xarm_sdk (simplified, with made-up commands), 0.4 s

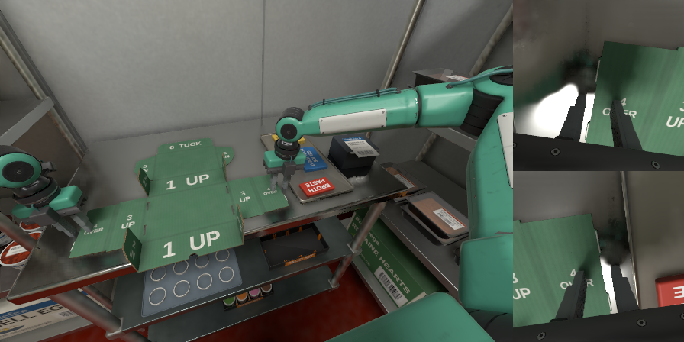R 557 -237 16, 0 9 -100, -2 -100 -9, 30. L 568 310 14, -1 -8 -100, -3 -100 8, 30. Base. Head -18 40. Camera 136 -26 469, 73 -24 -65, -31 -95 0
right.set_servo_cartesian([557.2, -236.8, 16.3, -175.1, -0.1, -1.4])
right.set_gripper_position(232)
left.set_servo_cartesian([568.4, 310.0, 13.9, 175.5, 0.6, -1.9])
left.set_gripper_position(229)
base.move(0.0, 0.0, 0.0)
head.move(-17.9, 40.0)

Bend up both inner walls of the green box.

right.set_servo_cartesian([556.7, -235.4, 11.4, -175.1, -0.2, -1.4])
left.set_servo_cartesian([567.5, 308.0, 9.1, 175.4, 0.6, -1.9])
base.move(0.0, -0.2, 0.0)
